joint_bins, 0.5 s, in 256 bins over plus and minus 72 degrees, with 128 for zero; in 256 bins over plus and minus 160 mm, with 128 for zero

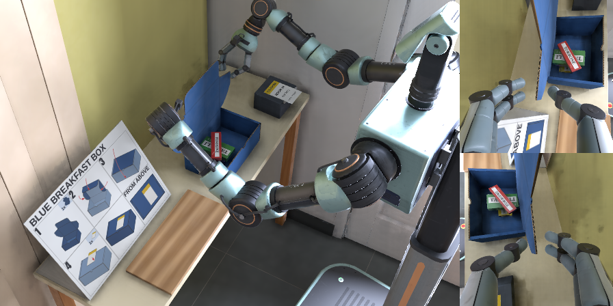R joints 59 2 53 34 -99 4, 711 -126 1015, 18 54 -82, 98 0 22, 26, tips 0 -22 145, 12 21 147, -12 21 147. L joints 44 12 81 41 -103 22, 664 209 1015, 33 -48 -82, -94 -26 -22, 34, tips 0 26 145, 12 -25 147, -12 -25 147. Torso joints 706. Base. Camera -180 1077 2248, 40 -54 -74, -80 -60 1

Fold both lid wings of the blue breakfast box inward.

124 125 127 126 132 127 14 128 135 128 128 121 128 128 121 128 125 124 127 124 132 126 31 128 121 128 128 135 128 128 136 128 128 128 128 128
